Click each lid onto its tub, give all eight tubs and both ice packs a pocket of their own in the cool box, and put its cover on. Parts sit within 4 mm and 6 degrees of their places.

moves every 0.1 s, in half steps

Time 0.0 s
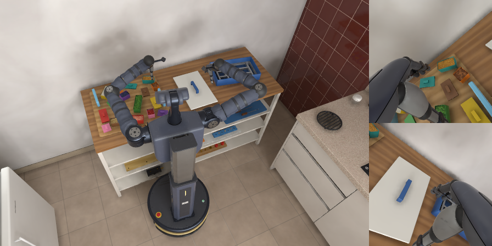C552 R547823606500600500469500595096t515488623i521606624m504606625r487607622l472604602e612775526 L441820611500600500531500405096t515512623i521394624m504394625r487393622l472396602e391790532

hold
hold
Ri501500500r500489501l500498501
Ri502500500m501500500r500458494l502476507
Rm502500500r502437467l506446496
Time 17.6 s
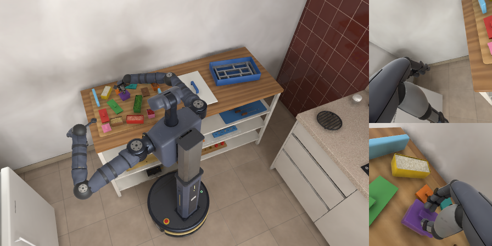C552 R382868610500600501431499572021t515528624i523565625m508565625r490542557l478541552e479808583 L346830474500600500576500435096t515512623i521394624m504394625r487393622l472396602e379804382

R471488406500454500500l500498505
R465494383500442500500l500500504e491496494 Le500500502
R461500372498436498500t500499501i500501500r500500502l500500502e480500486
R459498371498436500500r500500502l501500502e471506481
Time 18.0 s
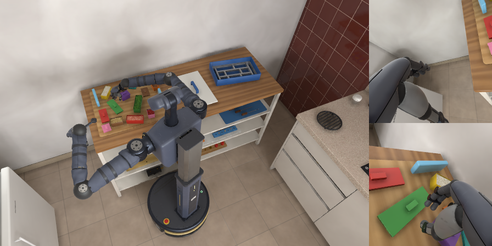C552 R375867587500600501408500539027t515525624i524568625m507568625r490541563l478540557e477807582 L346830474500600500576500435096t515512623i521394624m504394625r487393622l472396602e379804382

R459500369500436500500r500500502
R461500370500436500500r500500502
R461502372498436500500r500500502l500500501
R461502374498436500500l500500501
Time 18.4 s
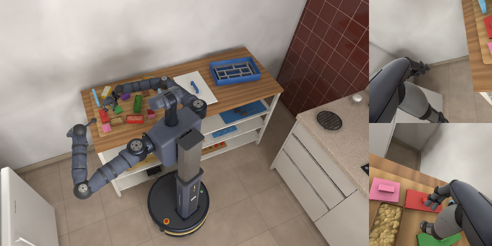C552 R366867558500600500400500492028t515525625i524568625m507568625r490541565l479540558e468811575 L346830474500600500576500435096t515512623i521394624m504394625r487393622l472396602e379804382

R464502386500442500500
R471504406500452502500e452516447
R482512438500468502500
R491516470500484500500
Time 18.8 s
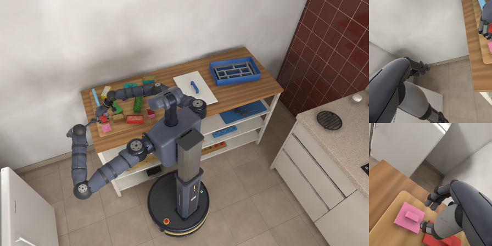C552 R360868538500600500410500457028t515525625i524568625m507568625r490541566l478540559e459815564 L346830474500600500576500435096t515512623i521394624m504394625r487393622l472396602e379804382

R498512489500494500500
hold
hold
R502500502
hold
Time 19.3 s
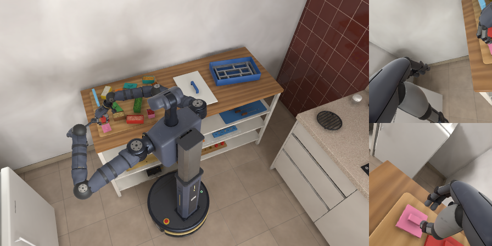C552 R359870537500600500411500455028t515525625i524568625m507568625r490541566l478540559e458816563 L346830474500600500576500435096t515512623i521394624m504394625r487393622l472396602e379804382

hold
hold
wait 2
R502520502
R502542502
